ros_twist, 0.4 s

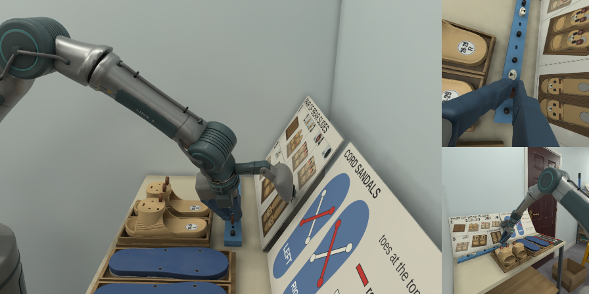R 610 -326 44, 43 29 -85, 73 -66 15, 6. Base. Camera 111 -1013 517, 52 78 -34, 83 -56 0

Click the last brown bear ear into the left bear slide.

twist: {linear: {x: -0.043, y: 0.008, z: 0.155}, angular: {x: 0.00, y: -0.01, z: 0.00}}
gripper: {position: 0.006}
cmd_vel: {linear: {x: 0.000, y: 0.000}, angular: {z: 0.000}}
